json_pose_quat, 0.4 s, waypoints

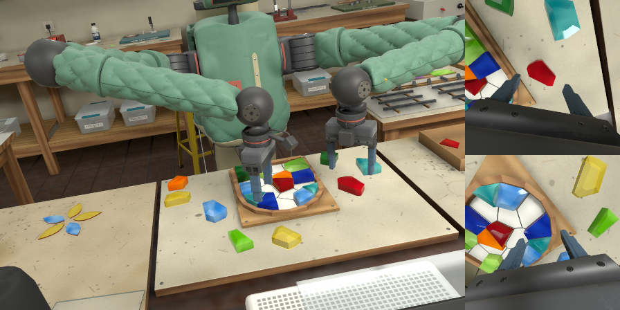R 704 -50 865, 0 0 -100, 87 -49 0, 70. L 684 179 869, -1 0 -100, 63 78 0, 85. Camera 1546 -166 1371, -90 6 -43, 13 98 -13
{"right": {"position": [0.704, -0.050, 0.865], "rotation": [0.000, -0.863, -0.505, 0.001], "gripper": 0.070}, "left": {"position": [0.684, 0.179, 0.869], "rotation": [0.003, -0.334, -0.943, -0.001], "gripper": 0.085}}

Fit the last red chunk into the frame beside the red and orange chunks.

{"right": {"position": [0.780, -0.102, 0.872], "rotation": [0.002, -0.721, -0.693, 0.004], "gripper": 0.075}, "left": {"position": [0.687, 0.173, 0.858], "rotation": [-0.002, -0.333, -0.943, 0.002]}}
